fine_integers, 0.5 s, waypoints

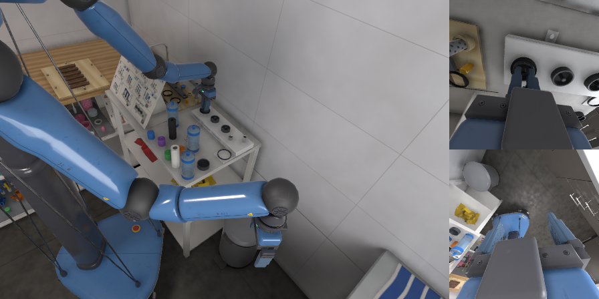R 591 -300 270, 0 0 -100, 0 -100 0, 94. L 452 549 59, -3 -2 -100, 60 -80 0, 14. Base. Camera 420 -591 931, 10 69 -72, 99 -4 11
59121,-29985,26977,31416,-1,-5,9400,45245,54897,5855,29696,9916,-621,1403,0,0,0

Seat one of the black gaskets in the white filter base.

59183,-30033,26912,31416,-2,-5,9400,45245,54897,6655,29660,9905,-742,1414,-6,10,4
